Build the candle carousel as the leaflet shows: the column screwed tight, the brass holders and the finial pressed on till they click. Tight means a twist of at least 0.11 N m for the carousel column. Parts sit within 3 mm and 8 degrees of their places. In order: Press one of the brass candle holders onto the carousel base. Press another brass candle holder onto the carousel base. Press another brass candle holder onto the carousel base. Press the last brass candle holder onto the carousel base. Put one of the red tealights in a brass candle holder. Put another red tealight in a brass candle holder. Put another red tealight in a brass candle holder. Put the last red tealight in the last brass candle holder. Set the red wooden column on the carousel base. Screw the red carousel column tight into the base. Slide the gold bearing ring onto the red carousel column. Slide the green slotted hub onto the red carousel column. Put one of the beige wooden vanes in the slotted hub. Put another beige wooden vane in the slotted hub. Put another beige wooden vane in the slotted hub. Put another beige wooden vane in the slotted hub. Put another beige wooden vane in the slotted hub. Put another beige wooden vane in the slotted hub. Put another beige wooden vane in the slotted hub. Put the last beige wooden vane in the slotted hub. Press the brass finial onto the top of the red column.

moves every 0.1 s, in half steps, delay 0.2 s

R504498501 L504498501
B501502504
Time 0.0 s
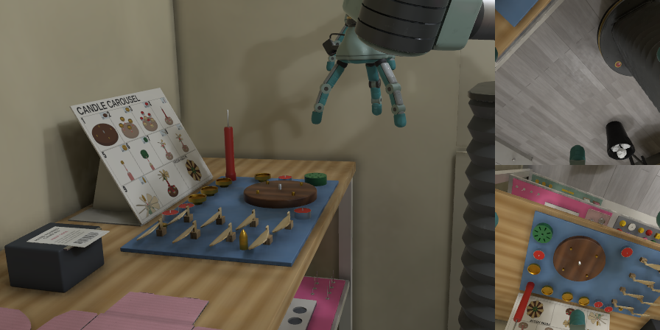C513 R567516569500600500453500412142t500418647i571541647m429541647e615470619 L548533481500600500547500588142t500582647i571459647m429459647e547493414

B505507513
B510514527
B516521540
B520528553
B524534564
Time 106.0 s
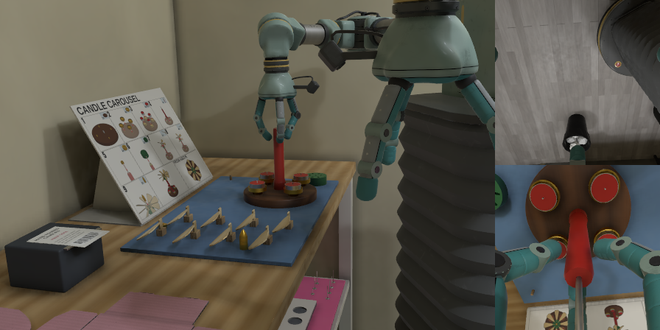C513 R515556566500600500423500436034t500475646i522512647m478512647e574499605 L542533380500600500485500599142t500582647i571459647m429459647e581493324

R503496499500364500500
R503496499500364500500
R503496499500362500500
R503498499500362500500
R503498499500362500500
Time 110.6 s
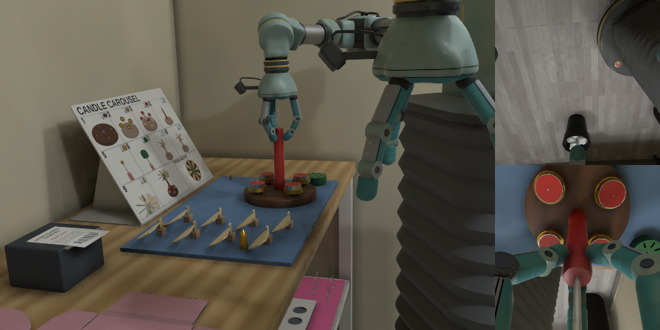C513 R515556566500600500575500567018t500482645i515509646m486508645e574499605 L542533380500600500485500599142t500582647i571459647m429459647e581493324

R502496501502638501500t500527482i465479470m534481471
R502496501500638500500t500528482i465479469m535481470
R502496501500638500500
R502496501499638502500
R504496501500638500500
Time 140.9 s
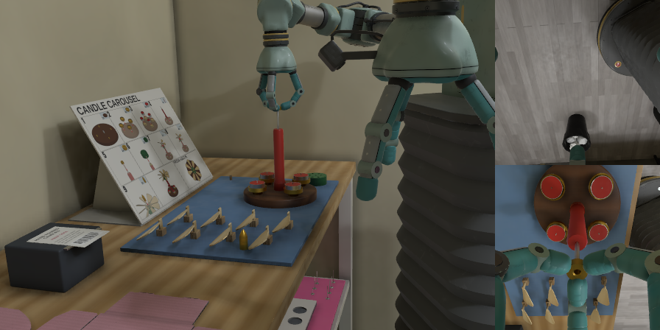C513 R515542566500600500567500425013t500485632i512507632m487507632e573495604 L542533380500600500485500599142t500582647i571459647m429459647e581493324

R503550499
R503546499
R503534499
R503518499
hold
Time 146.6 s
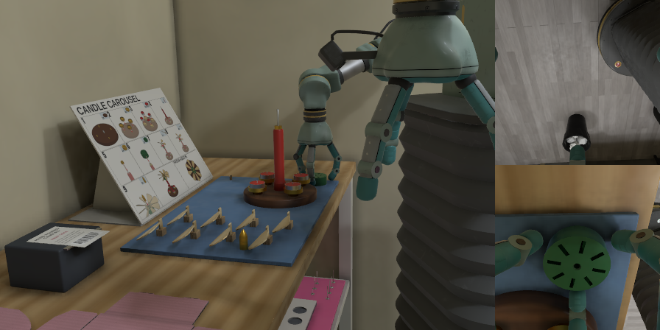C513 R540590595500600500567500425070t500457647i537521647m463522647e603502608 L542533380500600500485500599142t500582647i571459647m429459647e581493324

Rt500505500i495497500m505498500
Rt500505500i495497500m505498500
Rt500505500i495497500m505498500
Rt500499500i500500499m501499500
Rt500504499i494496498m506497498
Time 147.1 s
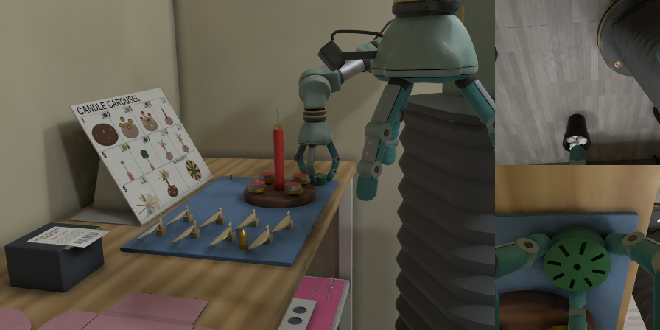C513 R540590595500600500567500425056t500464647i531518647m469518647e603502608 L542533380500600500485500599142t500582647i571459647m429459647e581493324

Rt500509497i488493496m511494496
Rt500513496i484491495m515492495
R500488500
R500470500e509504499
R501438498
R501406496
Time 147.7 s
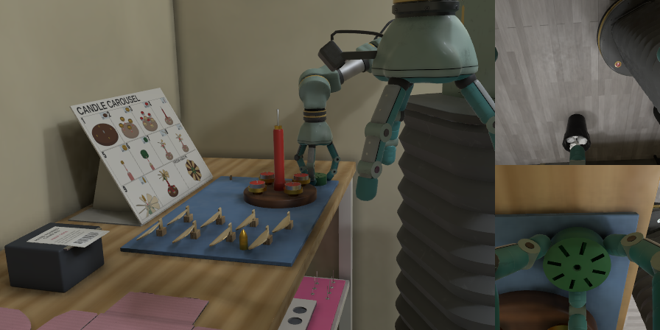C513 R540590595500600500567500425053t500465646i530517647m470517646e603502608 L542533380500600500485500599142t500582647i571459647m429459647e581493324

R500378496
R496360492e513482500
R490348486500498500500e499480502
R485346477e480480503
R473350464e456478505
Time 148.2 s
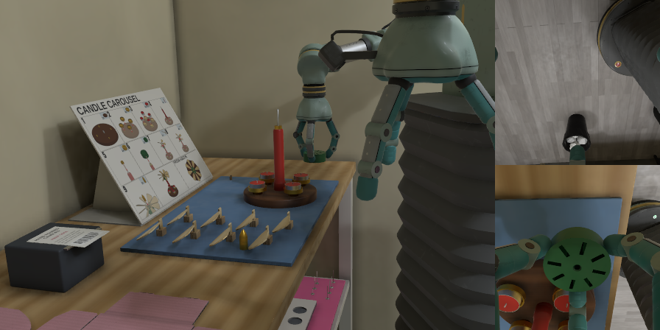C513 R539571594500600500566500425053t500465646i530517647m470517646e608500607 L542533380500600500485500599142t500582647i571459647m429459647e581492324

R457362448501496498500e426476505 Le499498502
R439382428501494498500
R425408408501492498500
R416430399500492500500
R417446397500494500500
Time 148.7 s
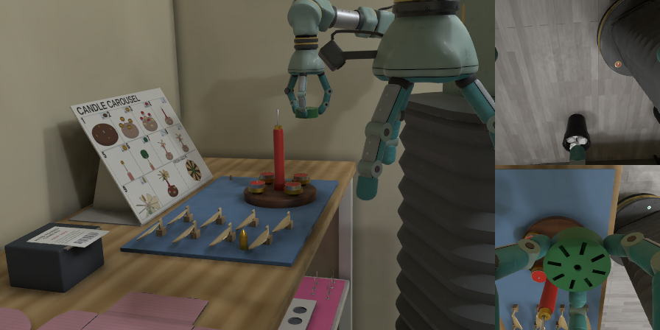C513 R533542587499600500568500427053t500465646i530517647m470517646e599496608 L542533380500600500485500599142t500582647i571459647m429459647e581492324

R428464412500494500500
R448486434
R470502461
hold
R498502493
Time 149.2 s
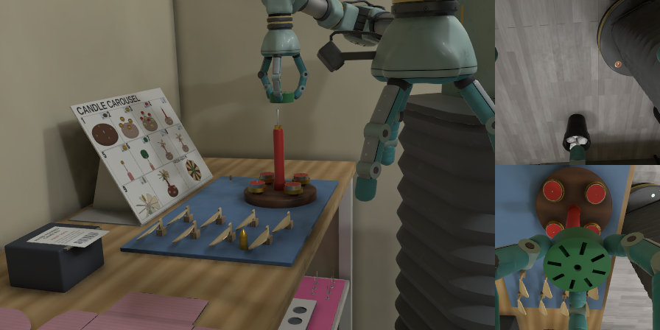C513 R516532568500600500571500430053t500465646i530517647m470517646e573494604 L541533380500600500485500599142t500582647i571459647m429459647e581492324

hold
hold
hold
R502504501
R503510503
R503514503
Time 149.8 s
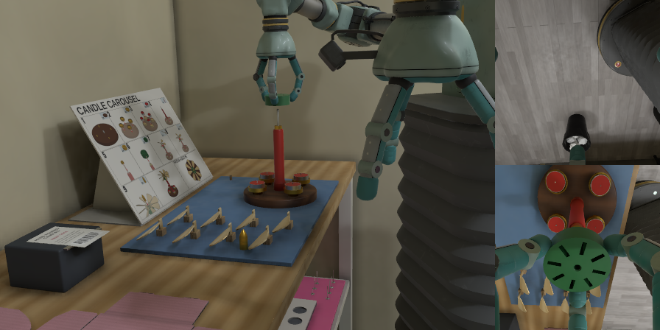C513 R515533565500600500572500430053t500465646i530517647m470517646e570494604 L542533380500600500485500599142t500582647i571459647m429459647e581492324

R504512501t500511497i486490495
R503510499
R503512499
R503526499
R503540499
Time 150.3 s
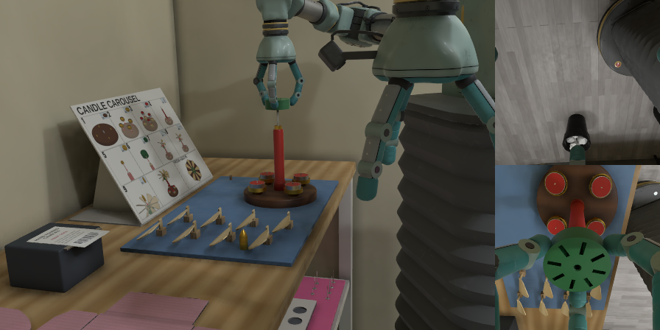C513 R515536566500600500572500430053t500465646i530517647m470517646e571495604 L542533380500600500485500599142t500582647i571459647m429459647e581492324

R503548499
R503544499
R504530500
hold
Ri485492495m513491496
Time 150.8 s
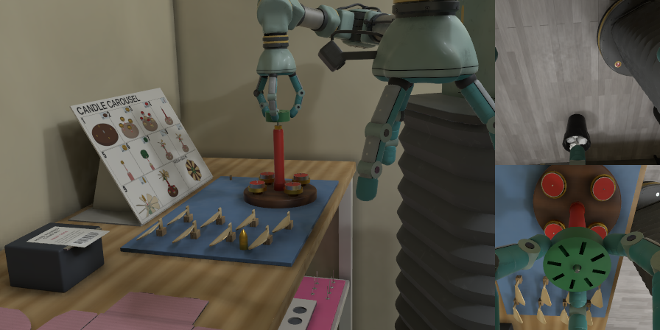C513 R515543566500600500572500430053t500465646i530517647m470518646e573496604 L542533380500600500485500599142t500582647i571459647m429459647e581492324

hold
hold
Rt500490501i506503500m495504500
Ri507502501
Rt500490501i507502501m495505501
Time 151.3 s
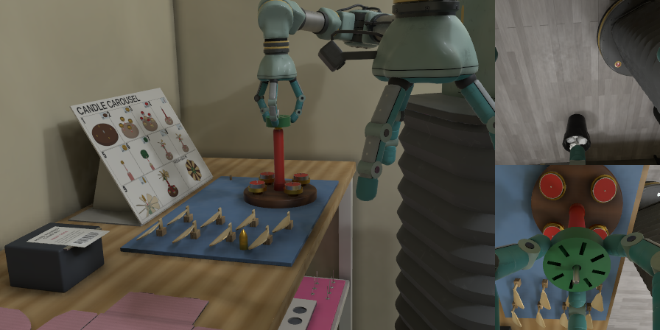C513 R515546566500600500572500430053t500465646i530517647m470517646e573496604 L542533380500600500485500599142t500582647i571459647m429459647e581492324

Rt500490500i507503500m495504500
Rt500490500i504503500m495503500
Rt500490500m496501500
Rt500490500i501502500
Rt500490499
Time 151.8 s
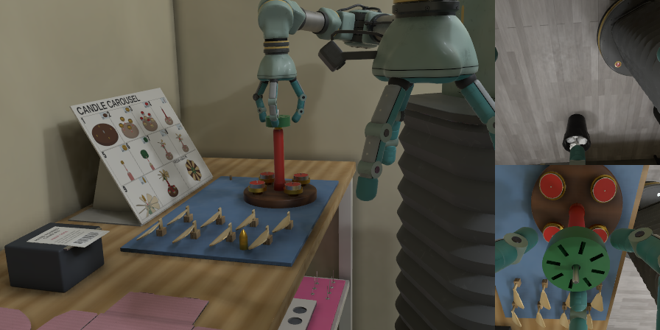C513 R515546566500600500572500430074t500451647i538520647m463522647e573496604 L542533380500600500485500599142t500582647i571459647m429459647e581492324

Rt500490499
Rt500490499
Rt500490498
Rt500490498
Rt500490498
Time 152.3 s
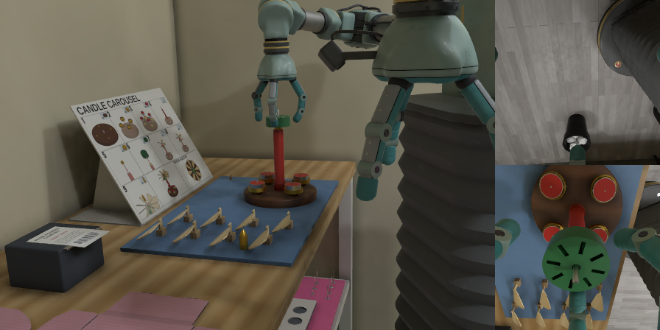C513 R515546566500600500572500430087t500435646i539522647m461522647e573496604 L542533380500600500485500599142t500582647i571459647m429459647e581492324

Rt500490497
R503486499t500490497
R503468499t500490496
R493448489500506500500t500490496
R479438471500520500500t500492497
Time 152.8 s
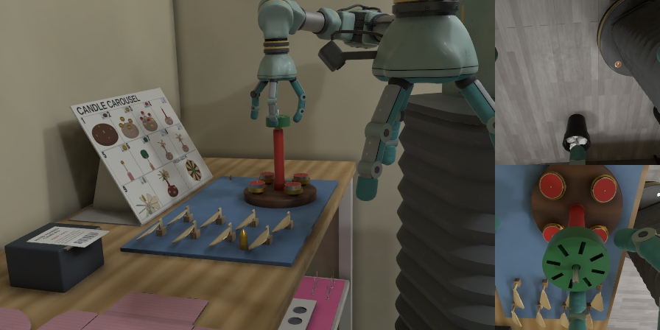C513 R515545566500600500572500430097t500420643i539522647m461522647e573496604 L542533380500600500485500599142t500582647i571459647m429459647e581492324

R459458442500540500500t500494498
R443502413500562500500t500496499e400506459
R436544389500576500500t500496499e388518450
R439570375500584500500t500496498
R451576367500586500500t500495498
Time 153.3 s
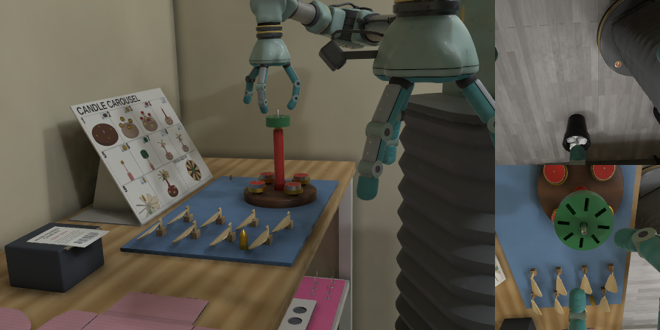C513 R509537559500600500558500418105t500408638i539522647m461522647e563495601 L542533380500600500485500599142t500582647i571459647m429459647e581492324

R463576363499586502500t500496498
R478578364499584502500t500497499
R490588371499578502500t500497499
R497602392499564502500t500497499
R502616426499544502500t500496498
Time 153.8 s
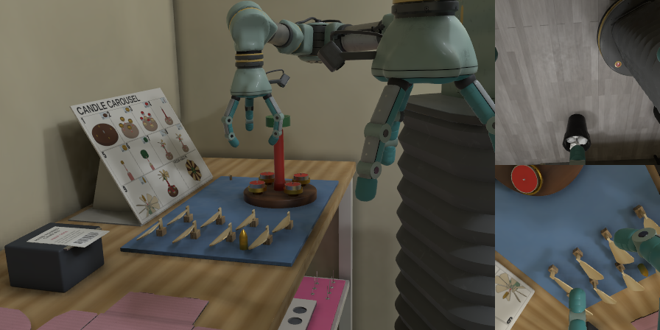C513 R499553532500600500502500400109t500402636i539522647m461522647e541505587 L542533380500600500485500599142t500582647i571459647m429459647e581492324

R503614458497526501500t500496498
R504596484t500496497
R504564495t500496498
R502532501t500496497
R502512501
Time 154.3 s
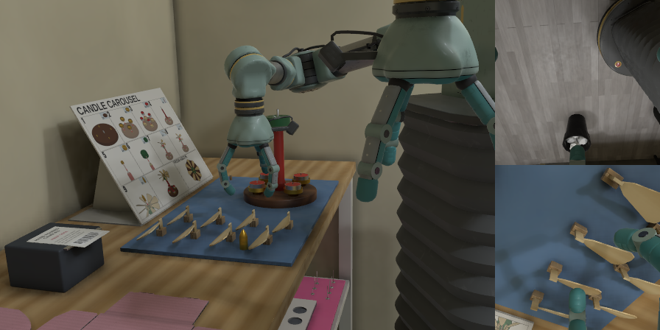C513 R498575516500600500470500405113t500396633i539522647m461522647e534521577 L542533379500600500485500599142t500582647i571459647m429459647e581492324

Rt500496497
hold
R502496501
Rt500497498
Rt500497498
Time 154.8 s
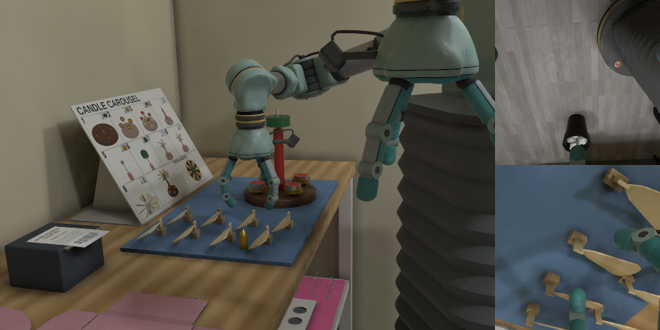C513 R499580516500600499470499405117t500390629i539522647m461522647e535524577 L542533379500600500485500599142t500582647i571459647m429459647e581492324

Rt500496497
R501496503t500495495
hold
hold
hold
Ri494497500m506497500
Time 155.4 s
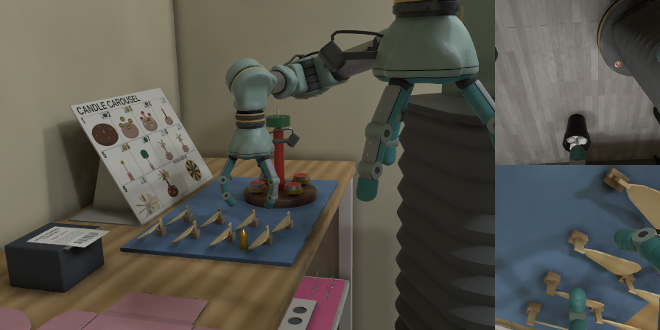C513 R498580516500600499470499405122t500383623i539522647m461522647e535523577 L542533380500600500485500599142t500582647i571459647m429459647e581492324

Ri497499501m503498501
Ri497499501
Ri497498501m503498501
Rt500501500i497498501m503498501
Ri496498501m503498501
Rt500501501i496498501m504498501
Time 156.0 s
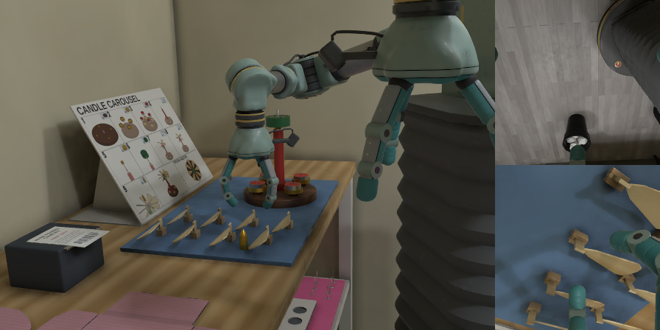C513 R498579516500600499470499405116t500383622i535520648m465520648e535523577 L542533380500600500485500599142t500582647i571459647m429459647e581492324

Rt500501500i495497500m504498500
Rt500501500i495497500m505497500
Rt500501501i495497500m505497500
Rt500501501i495497500m505497500
Ri495497499m505497499
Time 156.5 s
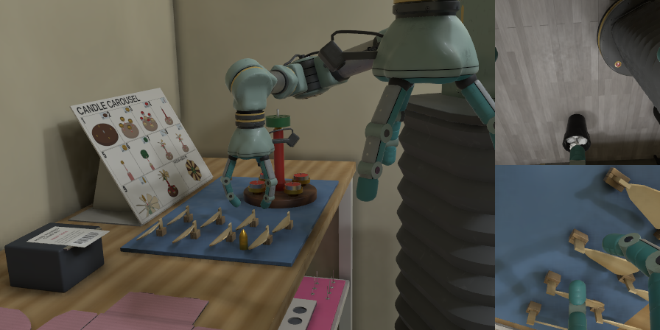C513 R498579516500600499470499405104t500387626i529517649m471517649e535523577 L542533380500600500485500599142t500582647i571459647m429459647e581492324

Rt500499499i494496499m505497499
Rt500498499i494497499m505497499
Rt500498499i495497499m505497500
Rt500498498i495497499m505497499
R502500501t500495494i495497498m505497499
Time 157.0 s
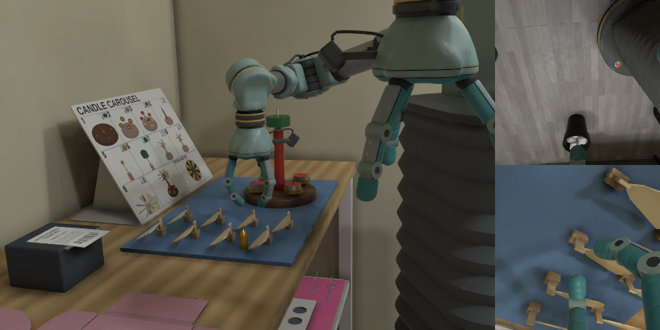C513 R498579516500600499470499405093t500387626i521512648m478513648e535523577 L542533380500600500485500599142t500582647i571459647m429459647e581492324

Rt500494494i496497499m505497499
Rt500497497
hold
Rt500499499
Rt500499499
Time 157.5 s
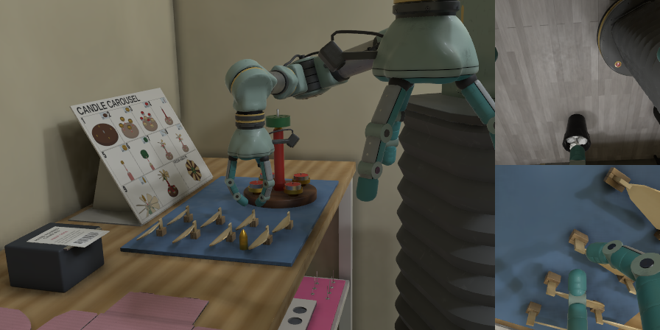C513 R498580516500600499470499405086t500382622i515509647m485509647e535523577 L542533380500600500485500599142t500582647i571459647m429459647e581492324

hold
R503504499t500501501
R503516499t500501501
R503526499
R502530501t500499499
R502522501
R502512501
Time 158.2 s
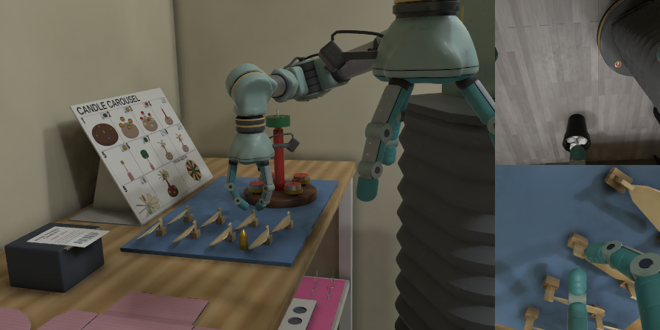C513 R498583516500600500470499405086t500382622i515508647m485509647e535525577 L542533380500600500485500599142t500582647i571459647m429459647e581492324

hold
Rt500500501
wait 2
Ri497498500m503498500
hold
Rm503498500
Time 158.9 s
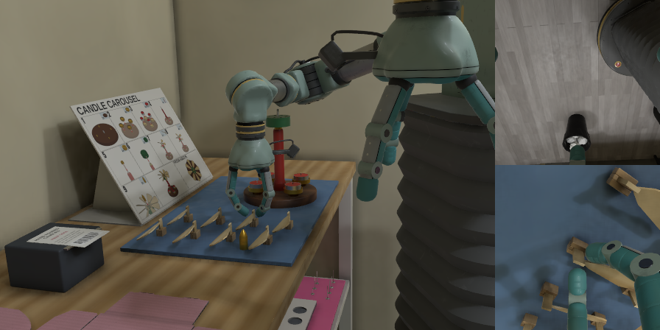C513 R498585516500600499470499405086t500382621i515508647m485509647e536526576 L542533380500600500485500599142t500582647i571459647m429459647e581492324

Ri497499500m503498500
Ri497499500m503498500
Ri497499500m503498500
Ri497498500m503498500
Ri497498500m503498499
Ri497498500m503499500
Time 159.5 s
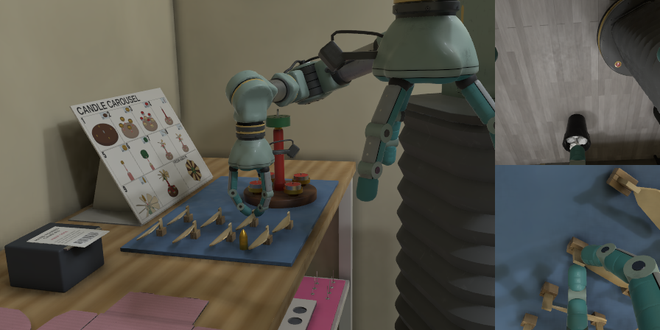C513 R498585516500600499470499405079t500382621i511506647m490506647e536526576 L542533380500600500485500599142t500582647i571459647m429459647e581492324

hold
Rt500499499i496498499m503499499
Ri495498498m505499498
Ri494498498m506499498
Rt500501501i494499497m507499497
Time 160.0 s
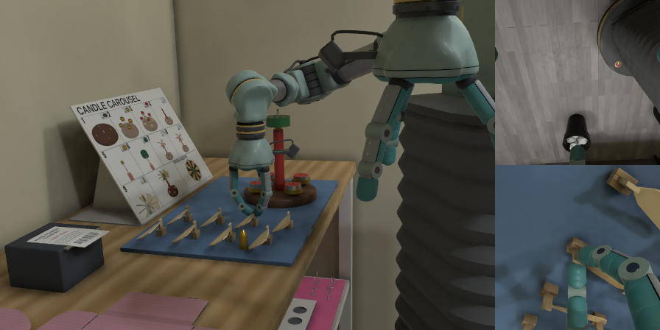C513 R498585516500600499470499405075t500382621i508504647m492504647e536526576 L542533380500600500485500599142t500582647i571459647m429459647e581492324

R502492501i493499497m508500497
R502484501i494500497
R502462501
R504436501502498501500
R505406508502486501500
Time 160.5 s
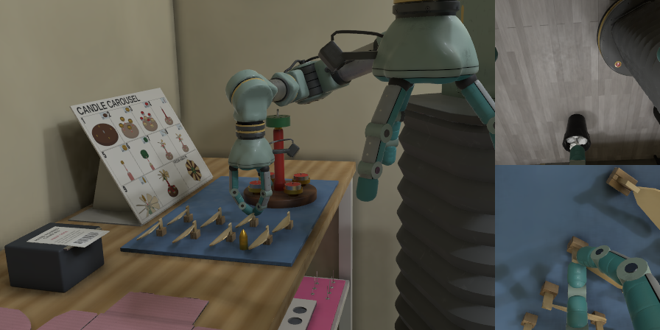C513 R498585516500600499470499405074t500382622i508504647m493504647e536526576 L542533380500600500485500599142t500582647i571459647m429459647e581492324

R509380521500466500500
R515372540500438500500
R522380557501410498500
R528400570501390498500
R529416577501380498500
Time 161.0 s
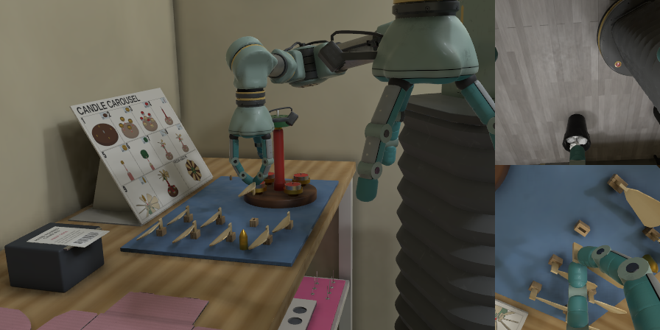C513 R499566519499600500485500401074t500382622i508504647m493504647e535515580 L542533379500600500485500599142t500582647i571459647m429459647e581492324

R530428579500376500500
R530432579500376500500
R528434579500374500500
R529434577501374498500
R529434577501374498500
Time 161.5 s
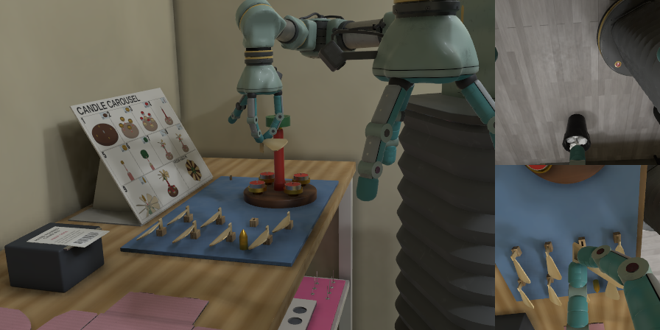C513 R505548534499600500563500422074t500382622i508504647m493504647e545499591 L542533380500600500485500599142t500582647i571459647m429459647e581492324

R531434578501374498500
R529434577500376500500
R528436574500380500500
R527438572500384500500
R528442570502386501500
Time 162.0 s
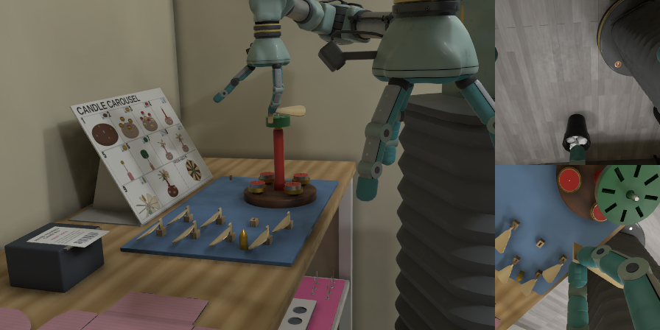C513 R510535550500600500600500500074t500382622i508504647m493504647e559492599 L542533380500600500485500599142t500582647i571459647m429459647e581492324

R528454570500388500500
R525486565500394500500
R522520557500406500500
R516546538502436501500
R510552519502466501500
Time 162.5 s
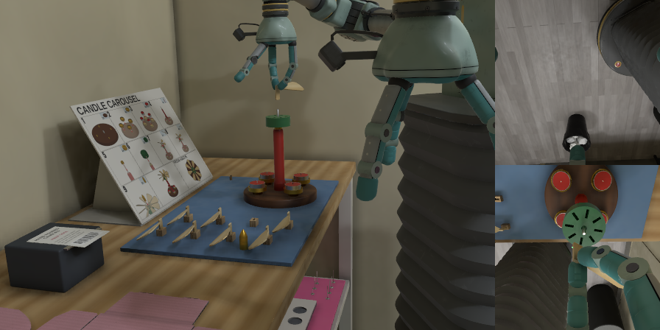C513 R515525565500600499569501572074t500382622i508504647m493504647e570491603 L542533380500600500485500599142t500582647i571459647m429459647e581492324

R505536504
hold
hold
hold
hold
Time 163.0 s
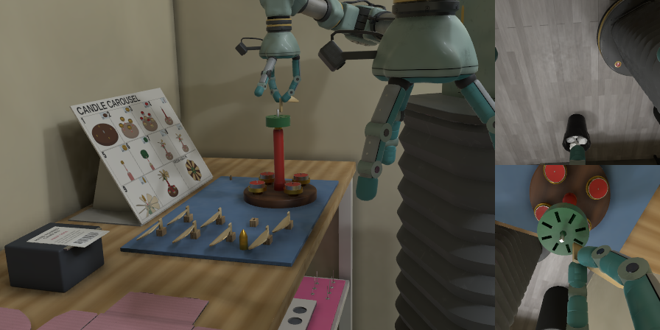C513 R517533570500600500546500589074t500382622i508504647m493504647e575494605 L542533380500600500485500599142t500582647i571459647m429459647e581492324

R504500501
R504504501
R504508501
R504508501
R503508499
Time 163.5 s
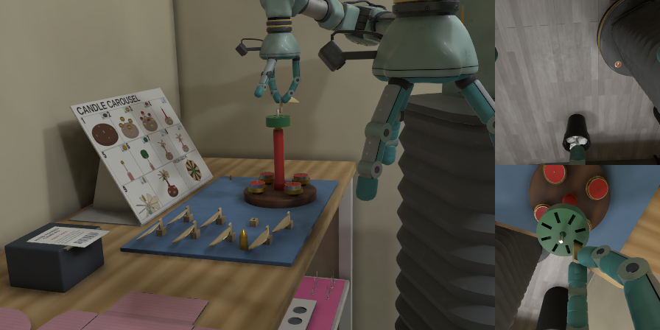C513 R517534570500600500546500589074t500382622i508504647m493504647e575494605 L542533380500600500485500599142t500582647i571459647m429459647e581492324

R503508499
hold
hold
hold
hold
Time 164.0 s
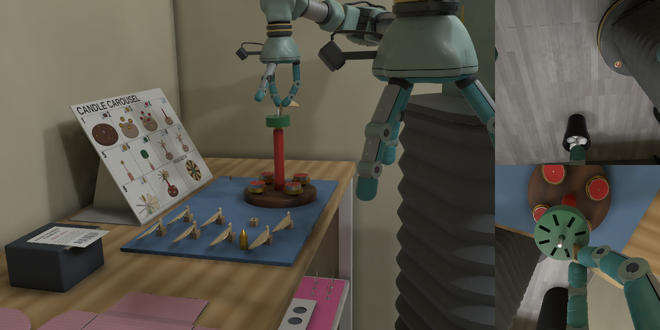C513 R517536570500600500546500589074t500382622i508504647m493504647e576494605 L542533380500600500485500599142t500582647i571459647m429459647e581492324

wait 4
R503506499
R503512499
R503514499
hold
hold
hold
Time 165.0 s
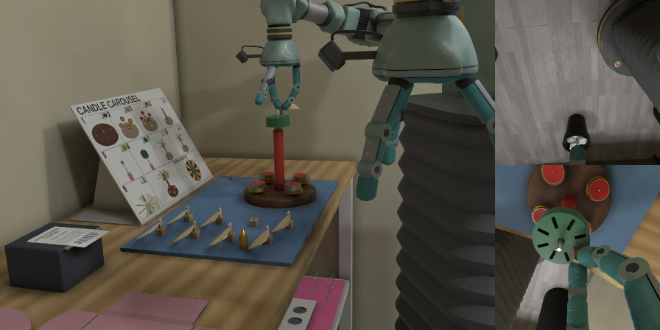C513 R517538570500600500546500589074t500382622i508504647m493504647e576495605 L542533380500600500485500599142t500582647i571459647m429459647e581492324

hold
Rt500498498i503502500m497502500
hold
Rt500499499i503502500
Rt500501501i503502500m497502500
Rt500501501i503502500m497502500
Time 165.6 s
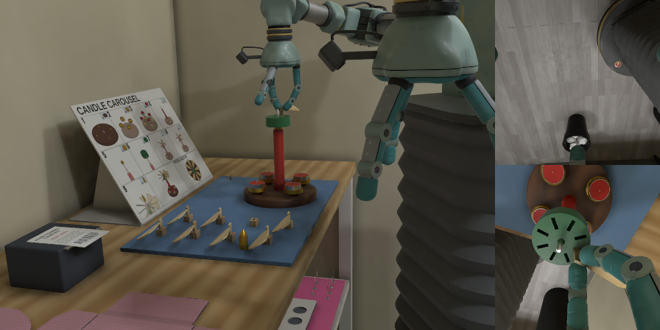C513 R517538570500600500546500589078t500381620i510506647m491506647e576495605 L542533380500600500485500599142t500582647i571459647m429459647e581492324

Rm497502500
Rt500499499m498501500
hold
hold
R506480502t500501501
R508462503500506500500t500501501
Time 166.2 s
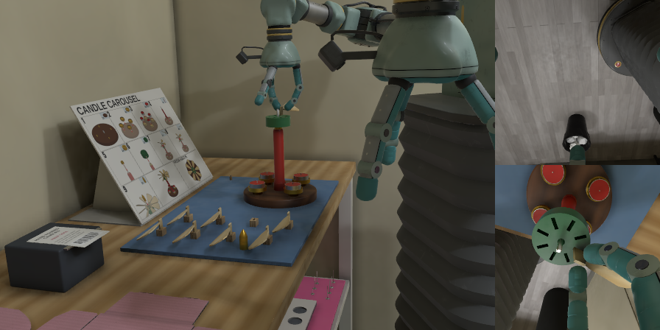C513 R517538570500600500546500589083t500381621i513508647m487508647e576495605 L542533380500600500485500599142t500582647i571459647m429459647e581492324

R515456488500530500500
R519466466500562500500t500499499
R523494443500588500500
R522516429500600500500
R520534422500606500500t500500501
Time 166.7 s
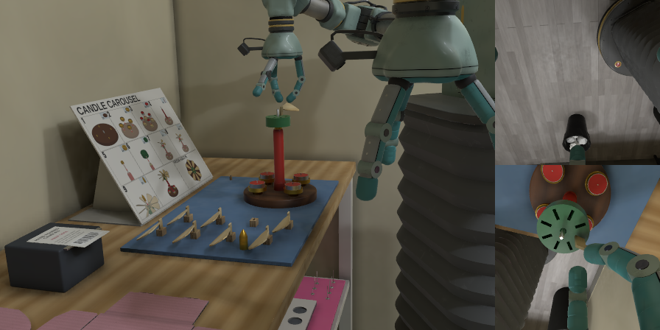C513 R519533569500600500558500582083t500382621i513508647m487508647e576494605 L542533380500600500485500599142t500582647i571459647m429459647e581492324

R516540421500610500500e462494486
R513542419500612500500e456492486
R511542419500612500500t500500499
R507542417500614500500t500501501
R505544417497614501500t500501501e431520474
